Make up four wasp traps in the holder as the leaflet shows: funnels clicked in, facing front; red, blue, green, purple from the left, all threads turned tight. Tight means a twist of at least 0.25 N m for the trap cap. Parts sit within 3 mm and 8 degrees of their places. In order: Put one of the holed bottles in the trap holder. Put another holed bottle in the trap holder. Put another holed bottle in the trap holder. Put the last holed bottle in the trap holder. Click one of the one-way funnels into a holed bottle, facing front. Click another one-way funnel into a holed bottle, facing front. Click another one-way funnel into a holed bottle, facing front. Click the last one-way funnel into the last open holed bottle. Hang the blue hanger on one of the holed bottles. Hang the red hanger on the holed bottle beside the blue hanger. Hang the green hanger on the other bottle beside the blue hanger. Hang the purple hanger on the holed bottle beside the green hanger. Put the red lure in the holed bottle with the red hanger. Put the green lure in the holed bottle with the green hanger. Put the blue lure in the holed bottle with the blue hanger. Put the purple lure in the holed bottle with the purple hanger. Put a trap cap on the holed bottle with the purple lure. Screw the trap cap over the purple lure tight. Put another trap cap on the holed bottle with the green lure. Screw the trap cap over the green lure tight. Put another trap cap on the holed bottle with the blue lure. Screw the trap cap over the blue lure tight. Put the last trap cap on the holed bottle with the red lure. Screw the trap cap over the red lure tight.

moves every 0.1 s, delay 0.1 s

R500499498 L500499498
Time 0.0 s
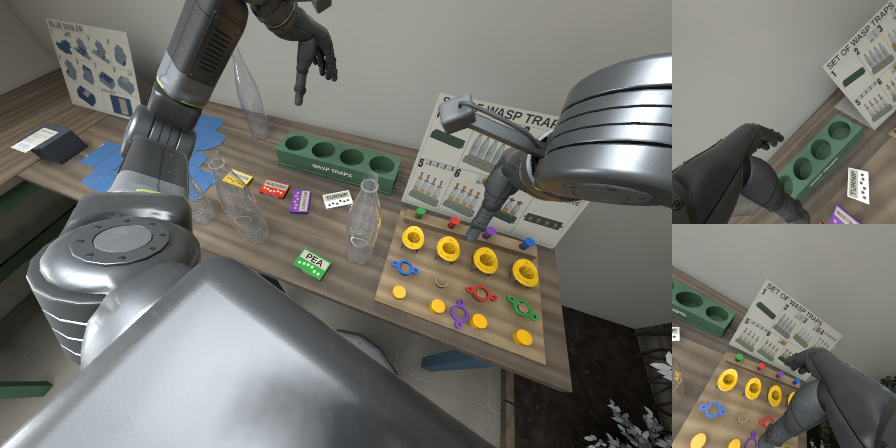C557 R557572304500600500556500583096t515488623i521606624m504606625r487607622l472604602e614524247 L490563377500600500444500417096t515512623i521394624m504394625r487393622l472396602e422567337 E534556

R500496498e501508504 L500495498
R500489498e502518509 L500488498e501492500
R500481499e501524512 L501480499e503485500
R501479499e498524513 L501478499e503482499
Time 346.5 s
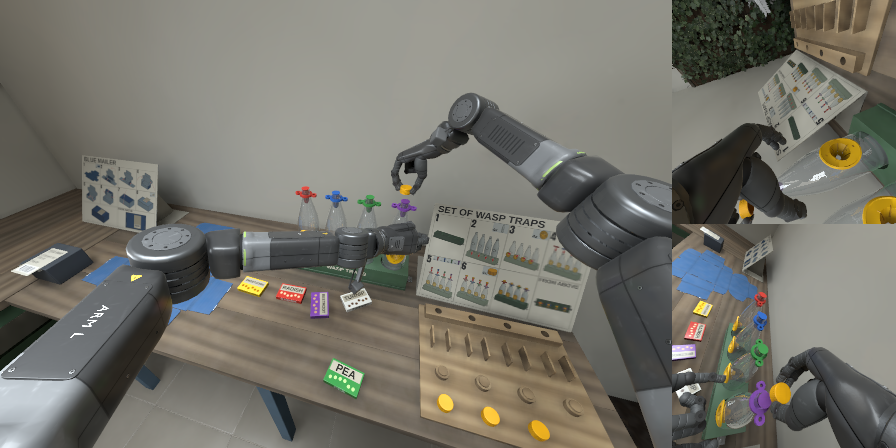C537 R548575393500600500428500569025t515527624i523566625m506567626r490542557l478541552e588542305 L544602374523538590403500525085t514503624i524403625m506403625r490460566l478461560e438565312 E500536

L502507518t501497500i500503500m500503500
L503511523t501494501i500504501m500502500
L504510521500501499500t501484501i500508501m500507500r500499498l501499498
L504509518t500499500i500501500m500501500r499500500l501500500
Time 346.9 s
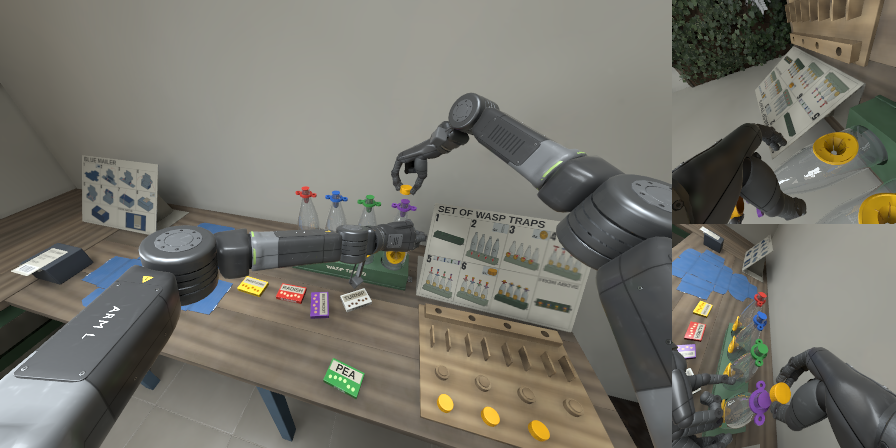C537 R549575393500600500428500569025t515527624i523566625m506567626r490542557l478541552e588542305 L545605380524537590403500526078t515499625i524406626m506405625r490460566l478461560e442566312 E500536

L503507515t500504499r500500501
L503506513l500500501
L502506512
L502504508t500501500
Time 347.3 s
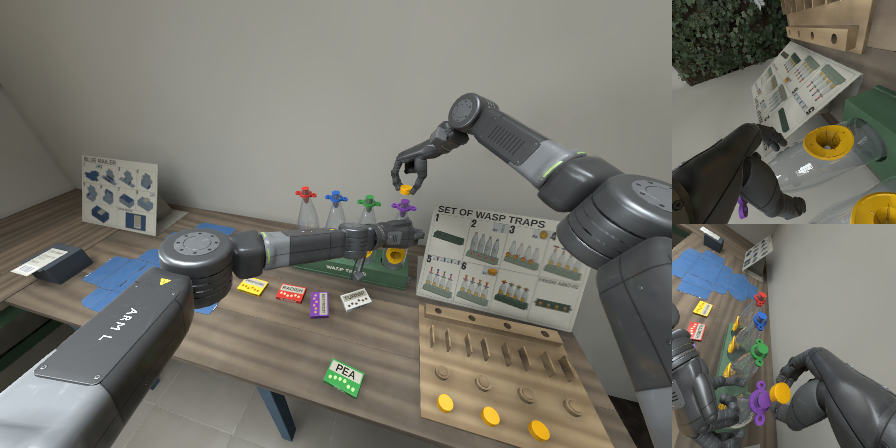C537 R548575393500600500428500569025t515527624i523566625m506567626r490542557l478541552e588542305 L547609387525537589404500527078t515500624i524407625m506406625r490460566l479461560e447567311 E500536

hold
hold
Lt500496500i500503500m500503500
Lt500490500i500509500m500508500
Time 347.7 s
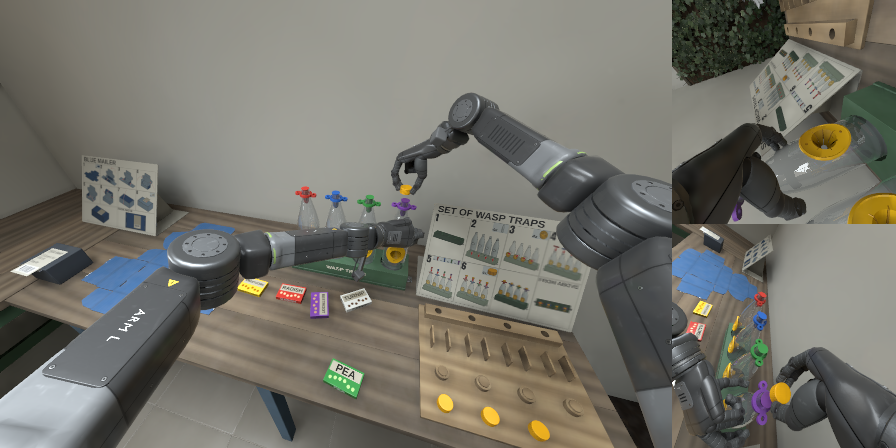C537 R548575393500600500428500569025t515527624i523566625m506567626r490542557l478541552e587542305 L548610388525537589404500527079t515500624i524407625m506406625r490460566l479461560e450568311 E500536

Lt500487500i500512500m500512500
Lt500487500i500512500m500512500
Lt500501500i500499500m500512500
Lt500494500i500503500m500501500r500500499
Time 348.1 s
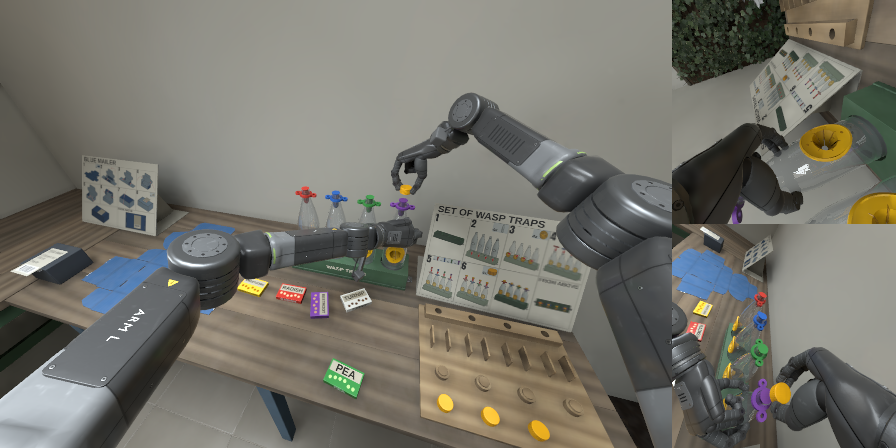C537 R548575393500600500428500569025t515527624i523566625m506567626r490542557l478541552e587542305 L548610388525537589404500527060t515491624i524416625m506418625r490460566l479461560e450568311 E500536

Lt501481499i499508500m500504499r500500497l500500498
Lt502467495i499514499m500509497
Lt502467494i499516498m500514496r500500497l501500497
Lt503468493i499519498m500516496r500500497
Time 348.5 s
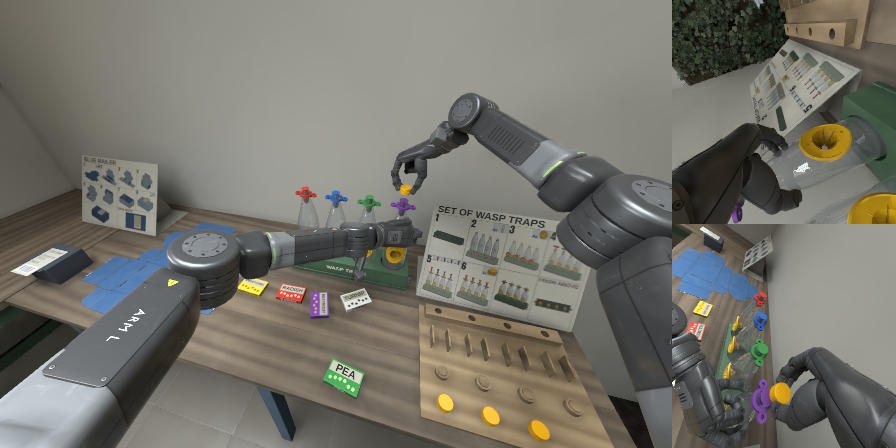C537 R548575393500600500428500569025t515527624i523566625m506567626r490542557l478541552e587542305 L548610388525537589404500527055t515487624i524416626m506418625r490460564l479461558e450568311 E500536

Li499520497m500517496r500500497l501499498
Lr500500497l500500498
Li498518498r500500497l500500498
hold
Lt503469493m499514497r500499497l500499498
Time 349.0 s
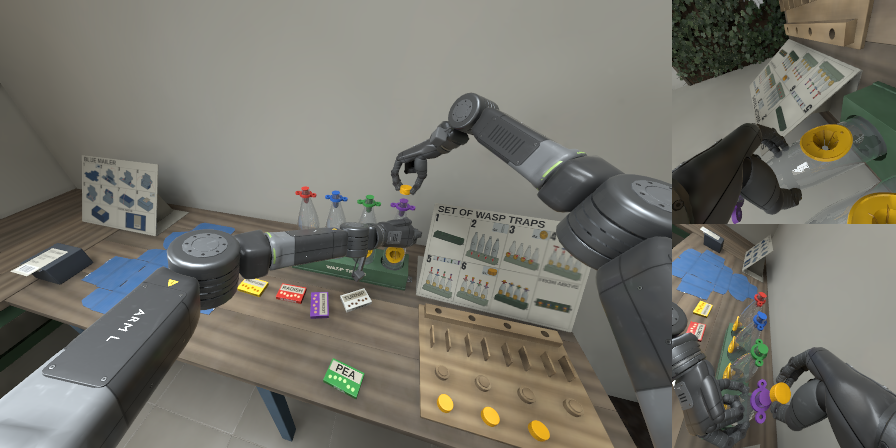C537 R548575393500600500428500569025t515527624i523566625m506567626r490542557l478541552e587542305 L548610388525537589404500527053t515487625i524418625m507420625r490460559l479460554e450568311 E500536

hold
R499499498502500501500
R500501496504500503500 Lr499499499l500499498
R501503493506500505500
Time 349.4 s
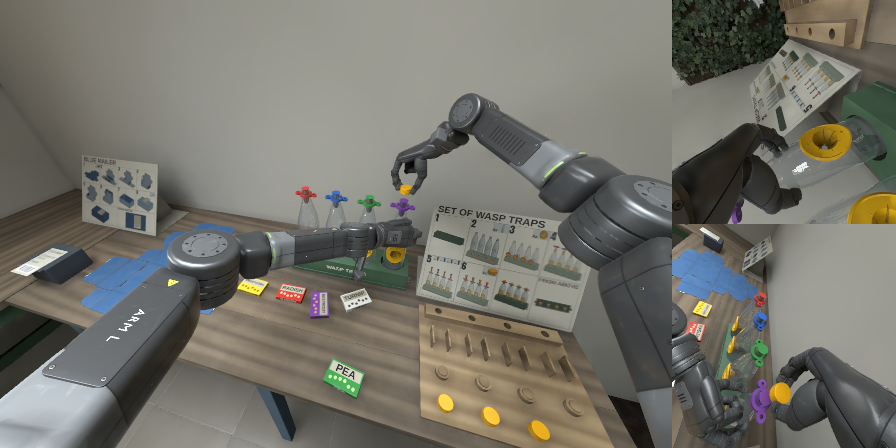C537 R548575393499600501428498569025t515527624i523566625m506567626r490542557l478541552e588542305 L548610388525537589404500527053t515487625i524418625m506420625r491459557l479459552e450568311 E500536

R501503492507500507500
R501502492507500507500 Lr500498499
R500502492507500507500
R500502492507500507500
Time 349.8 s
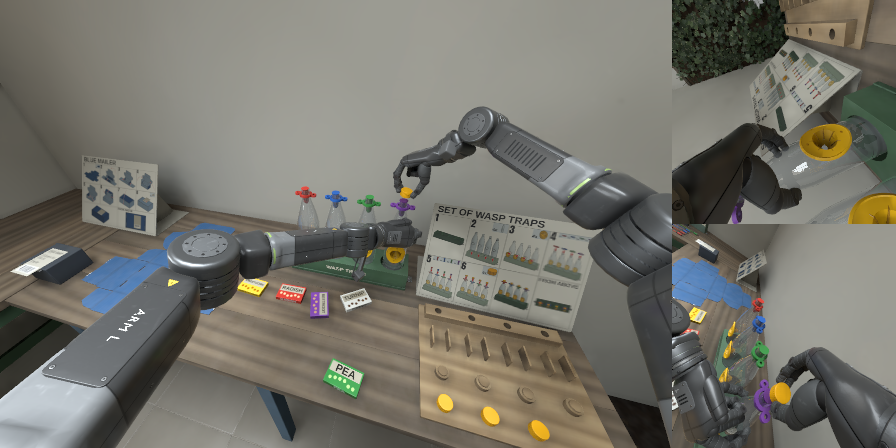C537 R549577391491599510428486569025t515527624i523566625m506567626r490542557l478541552e597546301 L548610388525537589404500527053t515487625i524418625m506420625r490457556l478459551e450568311 E500536

R500503492507500507500 L498498499
R500503493506500507500
R500504495504500505500
R499504497
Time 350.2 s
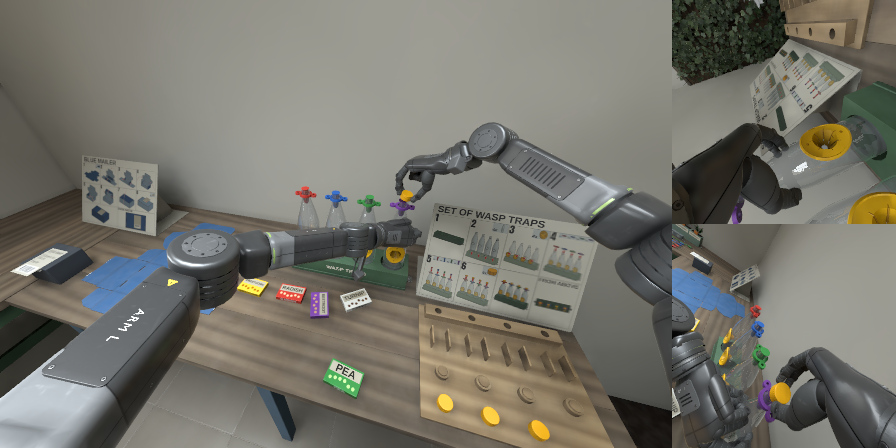C537 R549578389482597518430474567025t515527624i523566625m506567626r490542557l478541552e605551296 L547610388525537589404500527053t515487625i524418625m506420625r490457556l478459551e450567311 E500536

R498504499501500501500
R496502501500500499500
R495500502498500497500t499507498m500495498
R494499503494500494500
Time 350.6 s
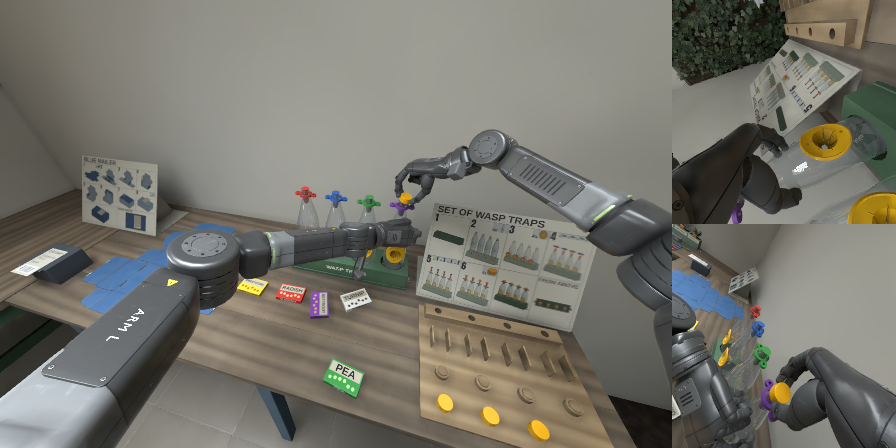C537 R549580389481596519431473567025t515527624i523566625m506567626r490542557l478541552e606552295 L547610389525537589404500527053t516487625i524418625m506420625r490457556l478459551e450567311 E500536

R494500503490500490500
R495501502488500487500
R496502501488500487500e469481515
R497504499491500490500e475488513
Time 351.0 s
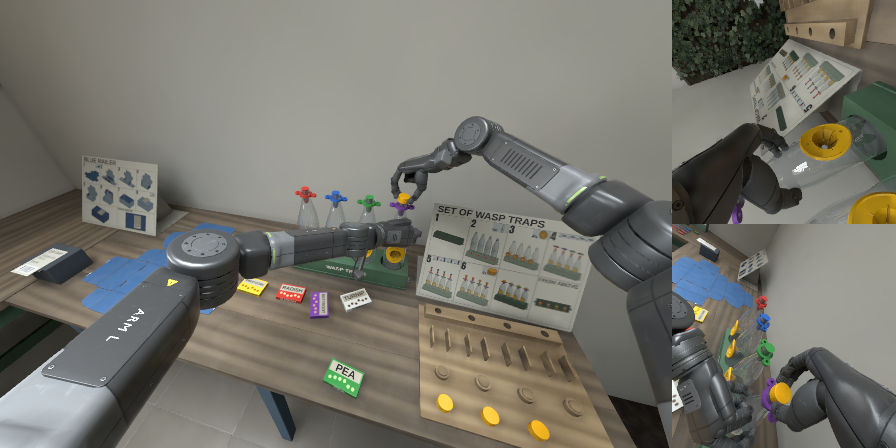C537 R547581390494600506428491569025t514527624i523566625m506567625r490542557l478541552e598548300 L547610388525537589404500527053t516487625i524418625m506420625r490457556l478459551e450567311 E500536

R499504499e486494507
R500504498e495502504
hold
hold
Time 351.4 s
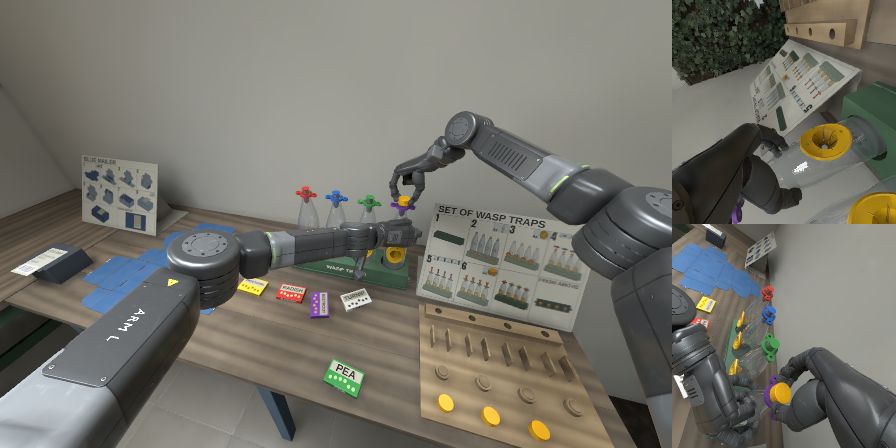C537 R548583390500600500428500569025t514527624i523566625m506567625r490542557l478541552e593545303 L548610388525537589404500527053t516486625i524418626m506420625r490457556l478459551e450567311 E500536

Lt501469493
hold
R498500499500501499500t501509498i500497499m500494498
R498500499500507499500t501515496i500495498m500492497
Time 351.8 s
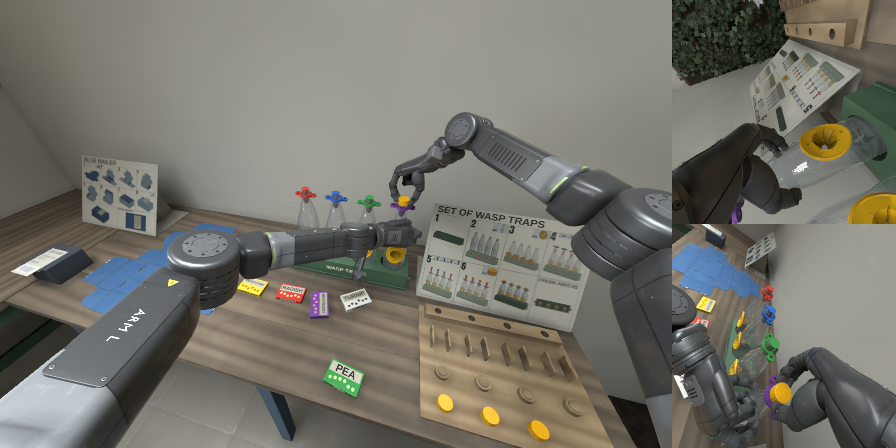C537 R548583390500600500428500569025t514527624i523566625m506567625r490542557l478541552e593545303 L548610388525537589404500527053t515486625i524418626m506420625r490457556l478459551e450568311 E500536

R498500499500515500500t502521494i499492498m500489496
R499500499500528500500t502523493i499491498m499488495r500501499l500501499
R499500499500539500500t503525492i499491498m499486495
R499500498500547500500r500501499e500477495
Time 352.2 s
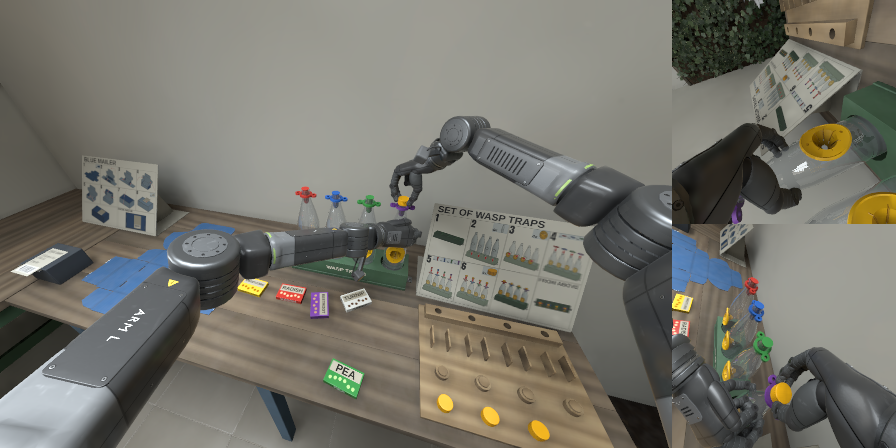C537 R547583390501600500447500585023t513528624i524564625m506567625r490543557l478541552e595544302 L548610389525537589404500527053t515486625i524418626m506420625r490457556l478459551e450568311 E500536

R499500498500550500500i498491497
R498500499500552500500m499486494
R498500499500555499500
R499500500500559499500e456485514
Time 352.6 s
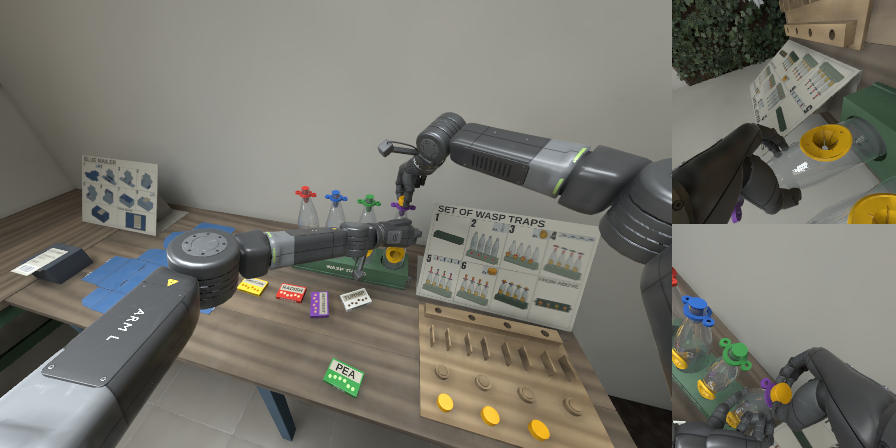C537 R547583390500600499509501600022t513528624i523564625m506566625r490543556l478542551e593535301 L548609388525537589404500527053t515486625i524418626m506420625r490457556l478459551e450567312 E500536

R499500499500561499500
R499500499500560499500
R498500498500553500500
R499500498500545500500t504525491
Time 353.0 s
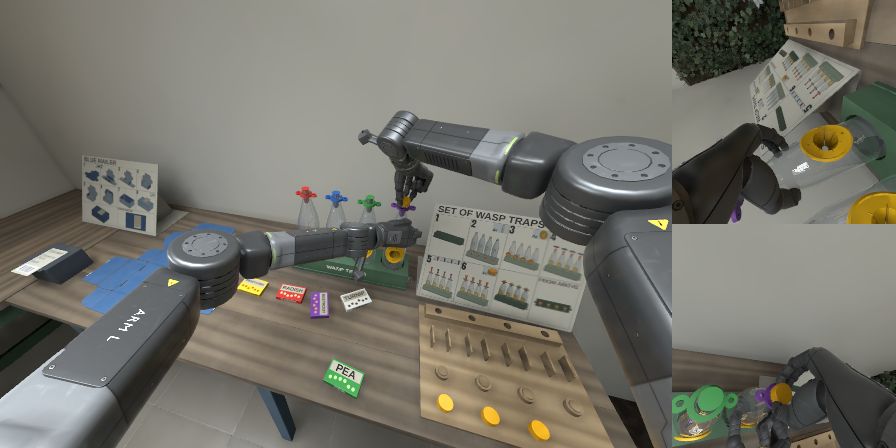C537 R548583391500600500576500565022t513528624i523564625m506566625r490543556l478542551e575532307 L548610388525537589404500527053t515486624i524418626m506420625r490457556l478459551e450567311 E500536

R499500497500538500500t503520494i499493498m500489496
R499500497499527500500t501508498i500497499m500496498
R498500497499515500500t499499500i500501500m500501500
R498500497499506500500t499499500
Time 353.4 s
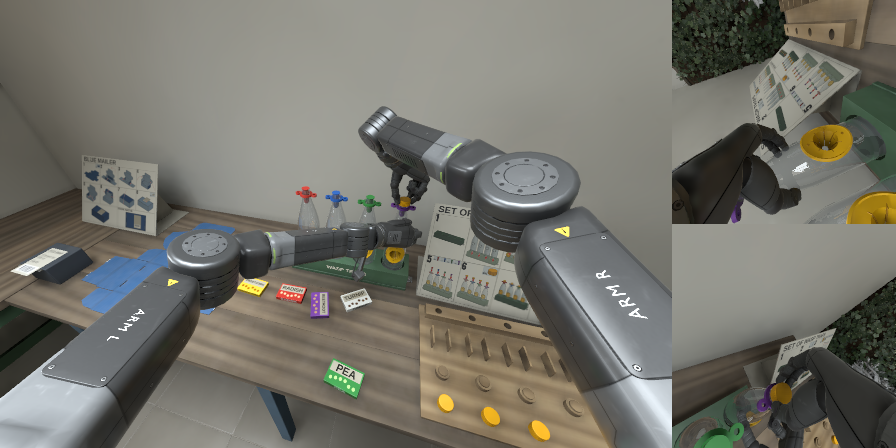C537 R548583391500600500597500526024t514528624i524565625m506567625r490543556l478542551e556537310 L548610388525537589404500527053t515486624i524418626m506420625r490457556l478459551e450567311 E500536

R499500497t500498500i499501500m500501500
R500500498500492500500t500498500i500502500m500502500
R500500498500480500500t500494500i500505500m500505500r500500501l500500501e534485496 Lt503469493
R500498498501471500500t501494500i500507500m500506500r500498503l501498503
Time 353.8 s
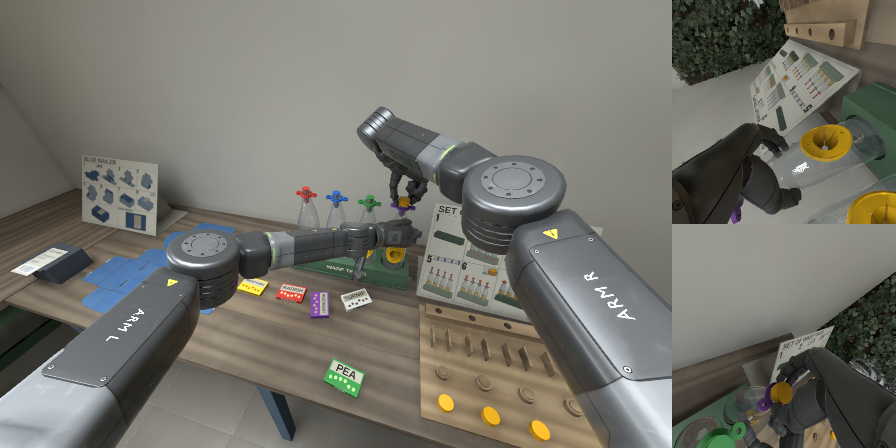C537 R548583391500600499596500529029t513525624i523568625m506570625r490543556l478542551e554539310 L548609388525537589404500527053t515486625i524418626m506420625r490457556l478459551e450567311 E500536

R501498497500466500500t501496500i500506500m500503500r500499503l501497504
R500498498500457501500i500503500r500498506l500499504
R499499498500448501500t501500500r500500504l500500503e556493485
R499499499500443501500i500499500r500500503l500500503
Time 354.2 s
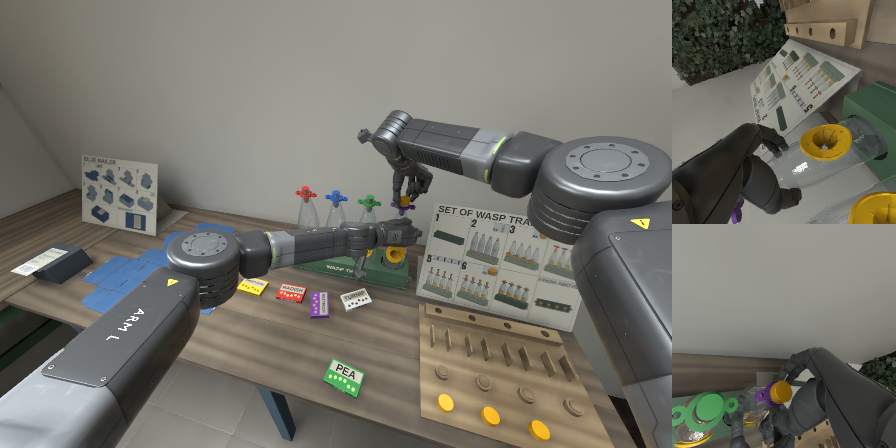C537 R548583390500600499571501571039t514520624i523574625m506574625r490541562l478540556e572532307 L548609388525537589404500527053t515486625i524418626m506420625r490457556l478459551e450567311 E500536

R499498498500442500500r500500502
R499498499500443500500r500500502
R499498499501444501500l501500501e531519491
R499498500501447501500r500499501l501500501
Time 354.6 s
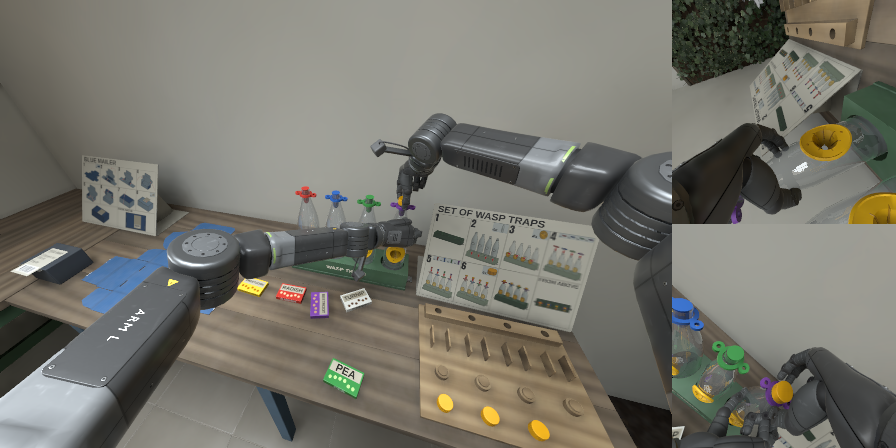C537 R547583390501600499503501600038t515520624i523573625m506574625r490541565l478539558e590534302 L548609388525537589404500527053t515486625i524418626m506420625r490457556l478459551e450567311 E500536

R500499500501450501500r500499501l501500501
R500499500500451500500t500506500i500494500m500494500r500499501
R499498500500451500500t500511500i500489500m500489500
R498499499501457500500t500511500i500489500m500489500
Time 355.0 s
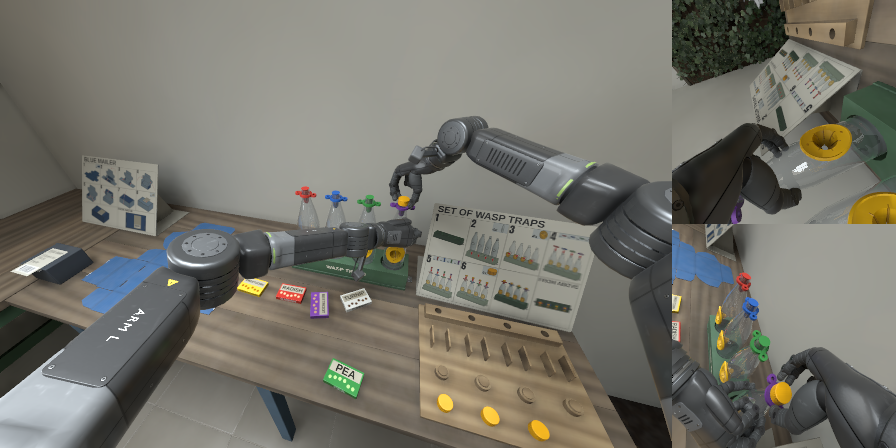C537 R548583390501600499441501581032t515523624i523570625m506571625r490540566l479539559e595542301 L547610389525537589404500527053t515486625i524418626m506420625r490457556l478459551e450567311 E500536

R498500498501475501500t501504499i500499499m500499499
R499500498500499500500t501513496i499498498m500497497r500501498l500500498
R500500498500524499500t502522492i499493497m500493496r500500497
R500499498500540499500t501523492i499490497m500490496l501500497
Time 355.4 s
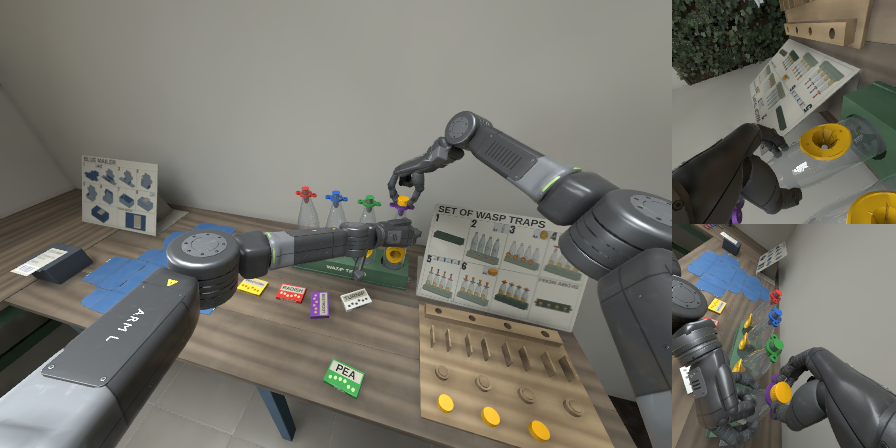C537 R547583390500600500424500565024t515528624i523566625m506567624r490541565l479539558e591547304 L547610388525537589404500527053t516487625i524418626m506420625r490457556l478459551e450567311 E500536

R499499498500548500500i499489497m500488496r500500497
R498499498500549500500t502521493r500500497l501500498
R498499499500551500500i498489497r500500497l500500498
R498499499501554500500r500500497l500500498
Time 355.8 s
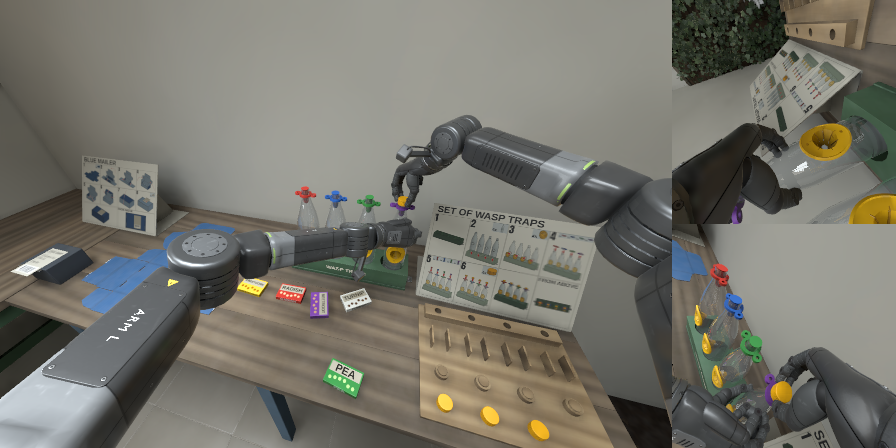C537 R547583390501600499474501597022t514529624i524565624m506567624r491540561l479539555e596541301 L548610388525537589404500527053t516487625i524418626m506420625r490457556l478459551e450567311 E500536

R498499499501557500500
R499499499500559500500r500501497l500501498e458487515
R499499500500559500500
R499498499500560500500
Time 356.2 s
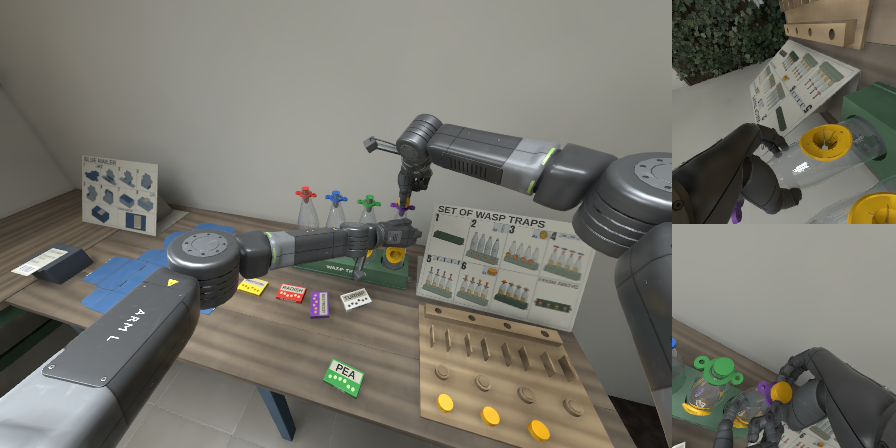C537 R548583390500600499546501589022t514529624i524565624m506567624r491541558l479540553e587535304 L548610388525537589404500527053t515487625i524418626m506420625r490457556l478459551e450567311 E500536

R498499498500551499500t502512497i499494499m500493498
R499499498500532499500t500501500i500499500m500499500r500500501l500500501
R499499498500514500500t500499500i500501500m500501500
R500499498500505500500t500499500i500502500m500502500
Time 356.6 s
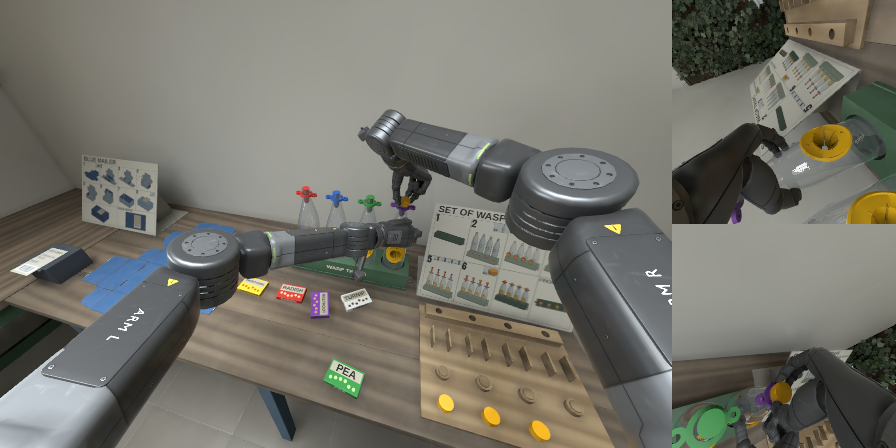C537 R548583390500600500586500550025t514527624i524566625m507568625r491541558l479540553e568536309 L548609388525537589404500527053t515487625i524418626m506420625r490457556l478459551e451567311 E500536

R500499498500493500500t500499500i500502500m500502500e505497499
R500500498499472500500t500498500i500503500m500502500
R500499498499452501500t501494500i500506500m500504500r500500502l500500502
R500499498500442501500m500503500r500499504e559499483
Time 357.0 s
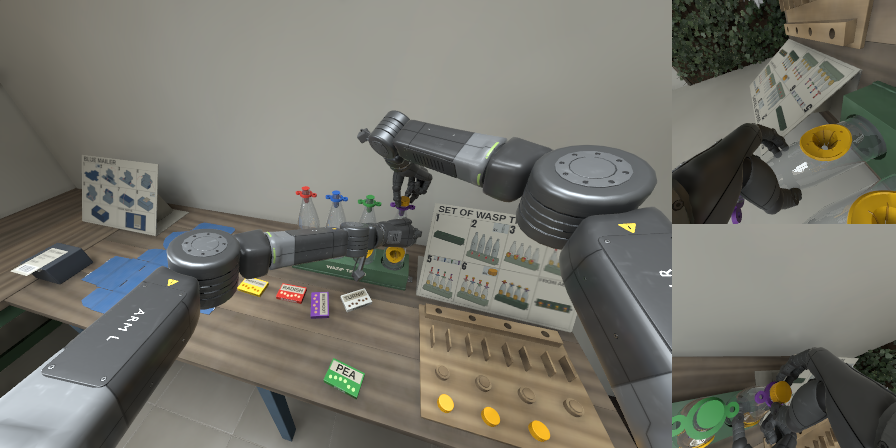C537 R548584390501600499575500566030t514525624i524569625m507571625r491541558l479540553e571535308 L548609388525537589404500527053t515487625i524418626m506420625r490457556l478459551e451567311 E500536

R500498498501439501500i500503500r500499504
R499498498501441500500r499500504l500500502
R498498499500442500500r499501503
R498498500501445501500r500500502l500500502e521519494
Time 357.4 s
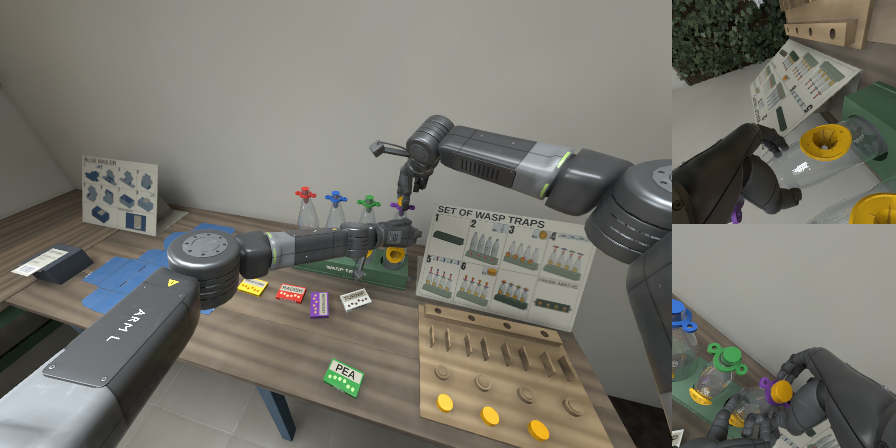C537 R547584390501600499508501600038t515521624i524573625m507573625r490540563l478540556e590536303 L548610389525537589404500527053t515487625i524418626m506420625r490457556l478459551e450568312 E500536

R499498500501449501500r500500502l501499503
R499498499501450501500t500506500i499495500m500494500
R499498499500451501500t500511500i499489500m500489500
R498498499500454501500t500511500i500489500m500489500
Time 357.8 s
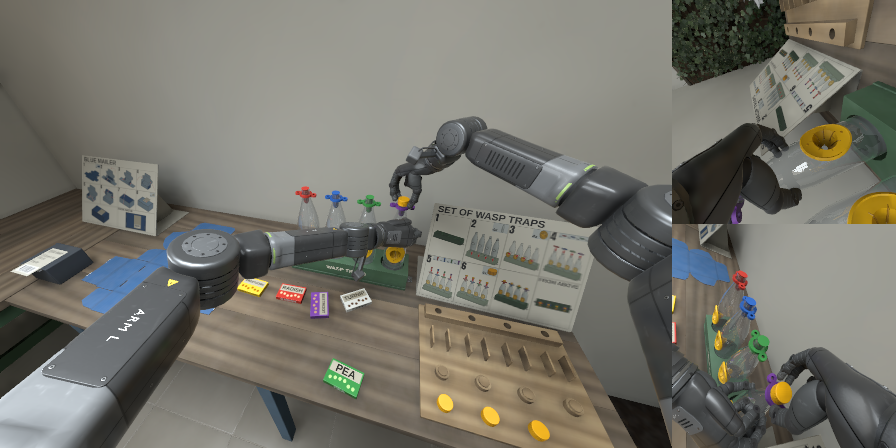C537 R548583390501600500444501583032t515524624i524571625m507570625r490540566l479539559e596543301 L548610388525537589404500527053t515487625i524418626m506420625r490457556l478459551e450568311 E500536

R498499499501471500500t500502500i500501500m499500500
R498499498501493500500t500512496i499499498m499497497r500500498l500500499
R500499498500519499500t502522492i498494497m499492495r500500497l500500497
R500499498500537499500t502523492i499490497m500489495e519485488
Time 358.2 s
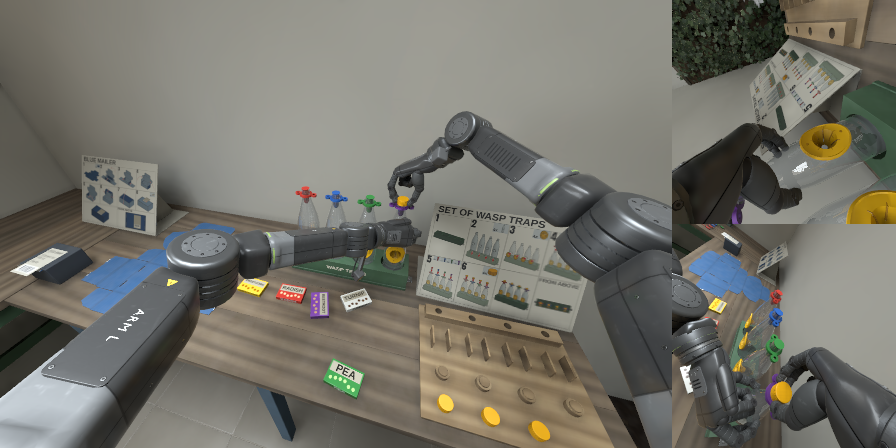C537 R547584390500600500423500563024t515528624i523567624m506568625r490540565l479539558e590548304 L547610388525537589404500527053t516487625i523418626m506420625r490457556l478459551e450567311 E500536

R499498498501547500500i499489498m500487496r500500497l501500498
R498498498501549500500r500500497l501501498
R498499499500551500500t502521493l501501498
R498499499500553500500i498490497m500487495r500500497l500500498
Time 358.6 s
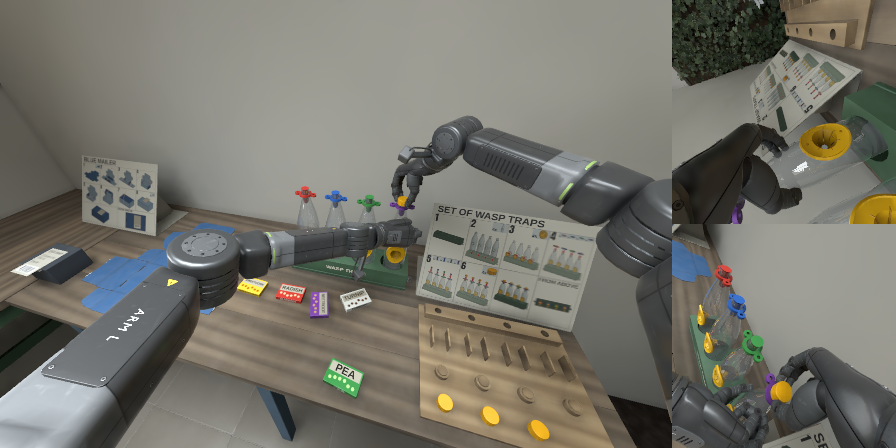C537 R547583390501600500471500596022t515529624i524566625m506567625r490540561l479540555e596541301 L548609388525537589404500527053t516487625i523418626m506420625r490457556l478459551e450567312 E500536

R498499499500556500500t501519494i499492497m500489496l500500498e471481509
R499499499500558500500t502521493i498490497m500488495r500501497l500500498
R499499499500559500500t502522492l500501498
R499499499500560500500r500501498e441499518
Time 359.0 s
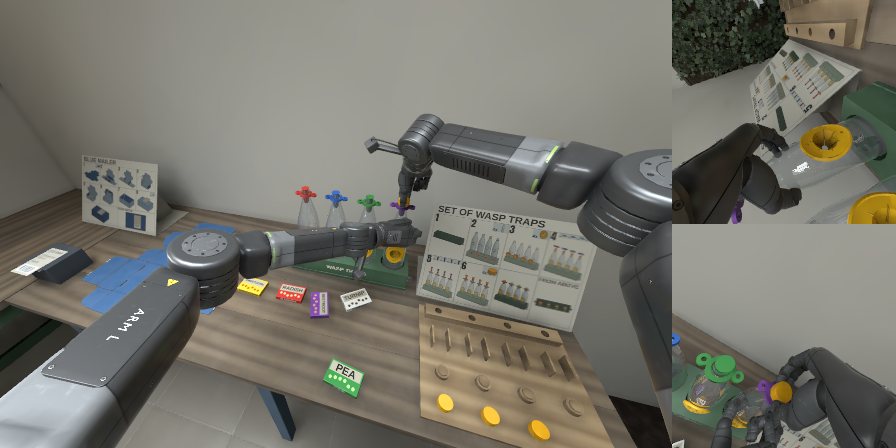C537 R548584390500600499542501591022t515529624i524565625m506567625r490540558l479540553e587534303 L548609388525537589404500527053t515487625i524418626m506420625r490457556l478459551e450567311 E500536

R499499498500553500500r500501498l500501499
R498499498500534500500
Rt502521493i499491497r499501499l500501499
Rt501514496i499494498m499491497r499501499
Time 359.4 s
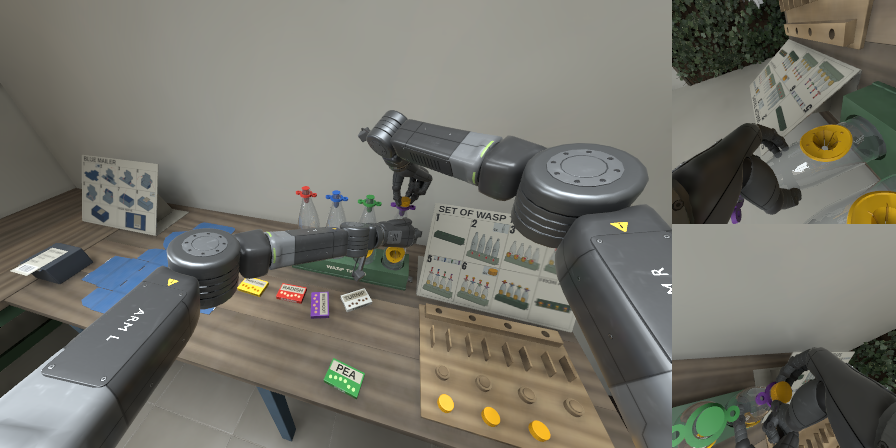C537 R548584390500600500585500552022t515529624i523566625m506567625r490542556l478541551e569534308 L548609388525537589404500527053t515487625i524418626m506420625r490457556l478459551e451567311 E500536

Rr499502499
R499499498500500500500
Ri499494499r500501500
R499499498500501500500t500510497i500496499m500494498
